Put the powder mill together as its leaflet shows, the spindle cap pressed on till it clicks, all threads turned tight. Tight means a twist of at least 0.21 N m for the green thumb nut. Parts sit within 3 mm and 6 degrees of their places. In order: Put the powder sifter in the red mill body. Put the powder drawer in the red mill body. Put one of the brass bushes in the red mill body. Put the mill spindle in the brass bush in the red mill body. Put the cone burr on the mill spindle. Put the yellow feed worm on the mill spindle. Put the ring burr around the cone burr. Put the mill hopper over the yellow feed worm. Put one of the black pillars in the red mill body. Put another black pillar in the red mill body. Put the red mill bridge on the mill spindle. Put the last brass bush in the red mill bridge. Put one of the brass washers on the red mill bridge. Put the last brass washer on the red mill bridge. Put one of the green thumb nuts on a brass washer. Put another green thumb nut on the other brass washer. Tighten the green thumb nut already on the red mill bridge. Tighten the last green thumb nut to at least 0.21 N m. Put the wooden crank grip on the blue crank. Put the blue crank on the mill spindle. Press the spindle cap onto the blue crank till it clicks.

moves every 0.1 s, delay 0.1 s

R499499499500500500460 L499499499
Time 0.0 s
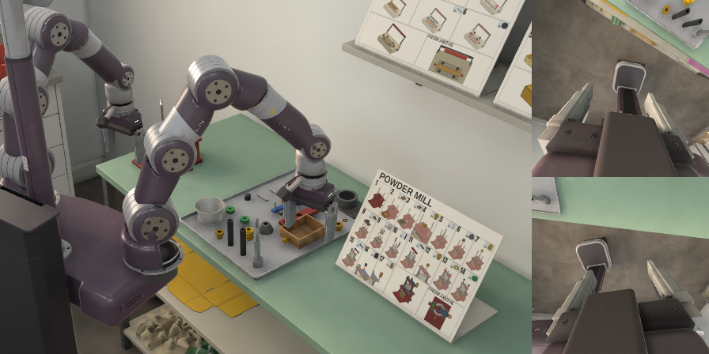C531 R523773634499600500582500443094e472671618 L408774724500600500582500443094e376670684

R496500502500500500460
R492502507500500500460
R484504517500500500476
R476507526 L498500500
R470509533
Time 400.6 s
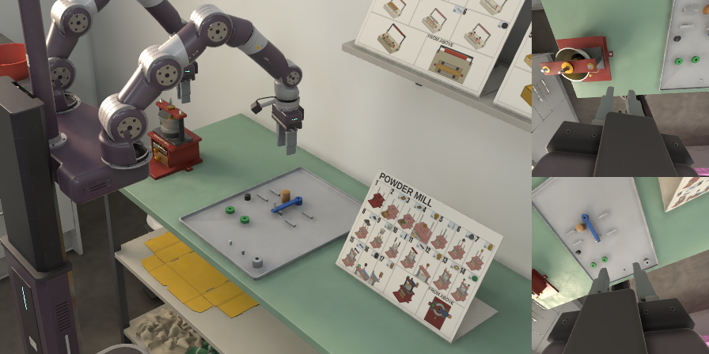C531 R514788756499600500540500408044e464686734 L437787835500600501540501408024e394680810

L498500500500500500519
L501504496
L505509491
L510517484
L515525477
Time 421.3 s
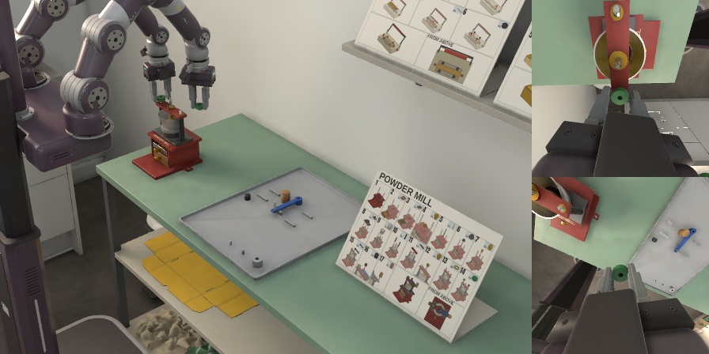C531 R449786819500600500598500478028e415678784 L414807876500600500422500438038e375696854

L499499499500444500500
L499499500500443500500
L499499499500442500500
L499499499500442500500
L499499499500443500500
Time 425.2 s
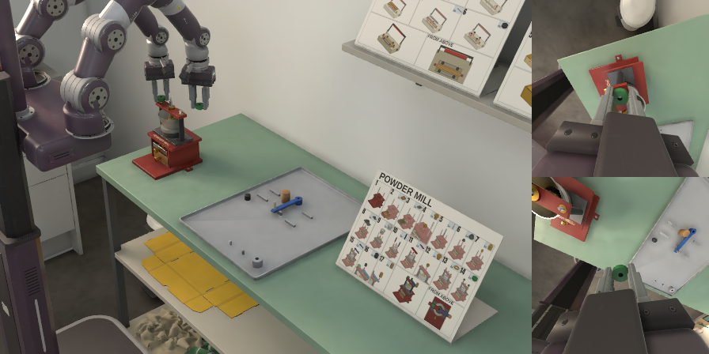C531 R449786819500600500598500478028e415678784 L414807877500600501600500501027e374696854

L499498498500558500500
L499498498500558500500
L499498498500558500500
L499498498500557500500
L499498498500557501500
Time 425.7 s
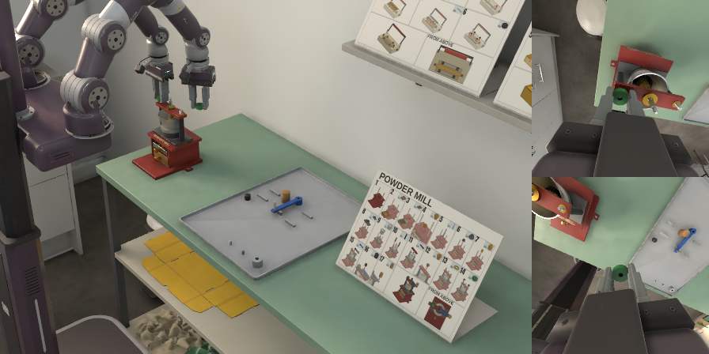C531 R449786819500600500598500478028e415678784 L414807877500600500558500418027e374696854

L498498498500558501500
L498498498500558500500
L498498498500557500500
L498498498500557501500
L498498498500557501500
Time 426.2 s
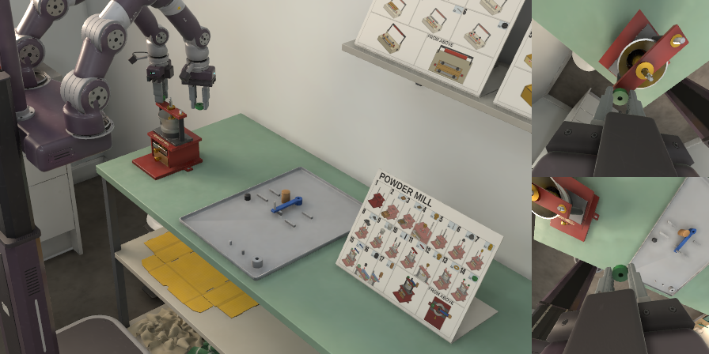C531 R449786819500600500598500478028e415678784 L414807876500600500448501415027e374696854

L498498498500558500500
L498498499500557500500
L499498499500558501500
L499498499500558500500
L499498499500557500500
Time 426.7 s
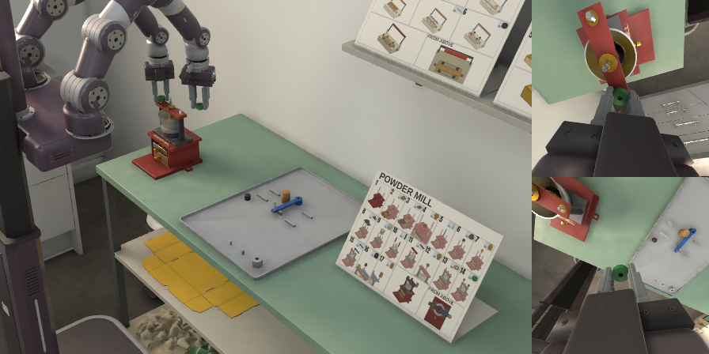C531 R449786819500600500598500478028e415678784 L414807876500600500400500493027e374696854

L499498499500548500500
L499498499500537500500
L499497499500521500500
hold
hold
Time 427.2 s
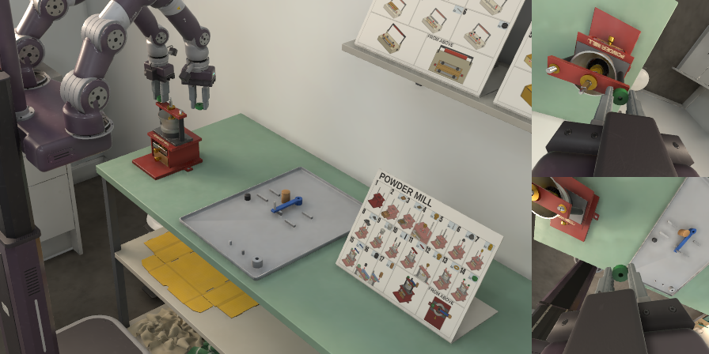C531 R449786819500600500598500478028e415678784 L414807876500600500423500564027e374696854

L499497499500500500500
L499497499500500500511
hold
hold
hold
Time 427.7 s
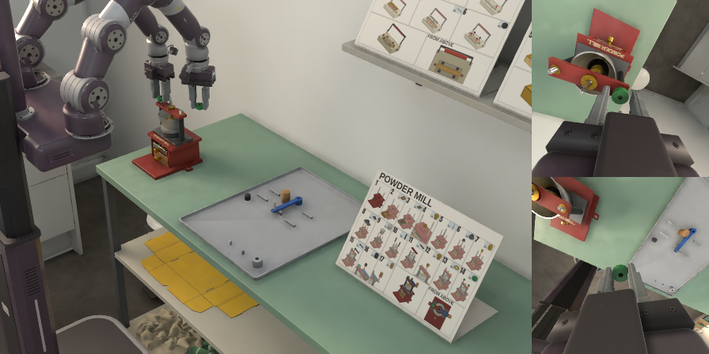C531 R449786819500600500598500478028e415678784 L414807876500600500424500565038e374696854

L499500499500498500500
L499500499500486500500
L500500499500471500500
L500499499500457500500
L499499499500448500500
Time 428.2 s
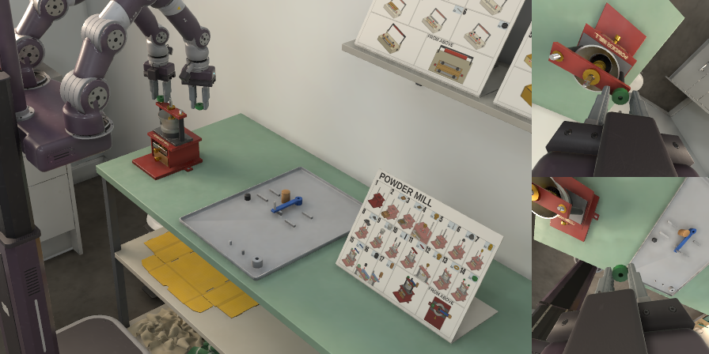C531 R449786819500600500598500478028e415678784 L414807876500600500405500531038e374696854

L499499499500444500500
L499499500500442500500
L499499500500443501500
L499499499500442501500
L499499499500443500500
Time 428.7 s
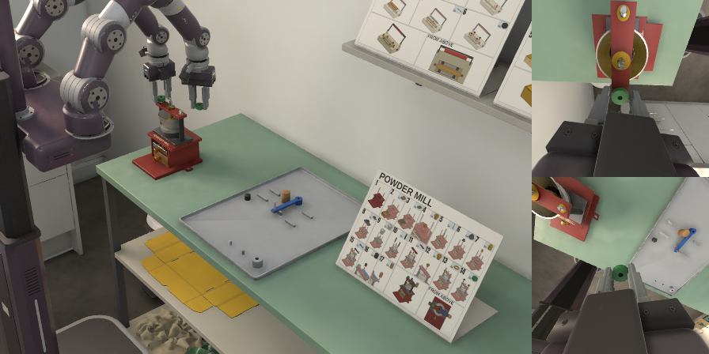C531 R449786819500600500598500478028e415678784 L414807876500600500419500441038e374697854

L499499499501443500500
L499499499500443500500
L499499499500442500500
L499499500500443500500
L499499500500443500500
